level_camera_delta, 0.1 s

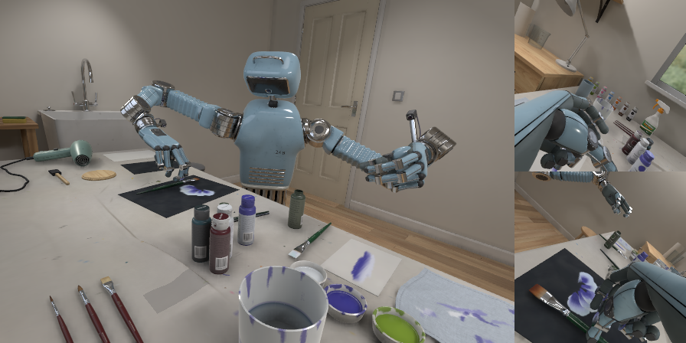R -245 252 788, 0 100 0, 82 0 -57, 30, tips 16 66 126, 26 112 127, 7 112 128, -9 63 72, -21 61 63. L 253 132 546, -92 34 19, 20 0 98, 51, tips 16 -55 128, 26 -123 128, 7 -123 127, -9 -63 71, -20 -61 62. Camera 293, 2 27 96, 100 -7 0

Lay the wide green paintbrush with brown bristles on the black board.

R487473491500500500499t500500500i500500500m500500500r499501499l501500500 L500500500t500500500i500500500m500500500r500500500l500500500
